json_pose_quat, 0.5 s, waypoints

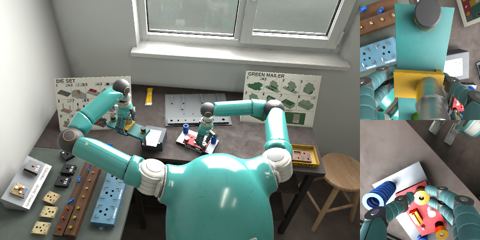R 466 -46 815, 0 0 -100, -56 83 0, 17, tips 0 -17 145, 12 16 146, -12 19 146. L 455 334 989, 0 -1 -100, 84 -54 1, 65, tips 0 41 145, 12 -41 146, -12 -41 146. Base. Camera -543 214 1979, 71 -9 -69, -12 -99 1
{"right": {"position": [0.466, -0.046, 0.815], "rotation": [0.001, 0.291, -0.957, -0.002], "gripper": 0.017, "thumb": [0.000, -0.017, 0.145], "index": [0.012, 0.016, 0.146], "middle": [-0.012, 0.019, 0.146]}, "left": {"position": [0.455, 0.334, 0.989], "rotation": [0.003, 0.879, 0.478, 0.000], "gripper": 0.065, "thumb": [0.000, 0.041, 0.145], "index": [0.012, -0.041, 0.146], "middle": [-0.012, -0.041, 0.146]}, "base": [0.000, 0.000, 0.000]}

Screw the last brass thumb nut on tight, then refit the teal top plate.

{"right": {"position": [0.464, -0.046, 0.815], "rotation": [0.001, -0.239, -0.971, 0.001], "gripper": 0.003, "thumb": [0.000, -0.002, 0.138], "index": [0.012, 0.007, 0.142], "middle": [-0.012, 0.002, 0.140]}, "left": {"position": [0.455, 0.333, 0.993], "rotation": [0.005, 0.876, 0.482, -0.001], "gripper": 0.050, "thumb": [0.000, -0.005, 0.128], "index": [0.012, -0.001, 0.135], "middle": [-0.012, 0.000, 0.133]}, "base": [0.001, -0.001, -0.001]}
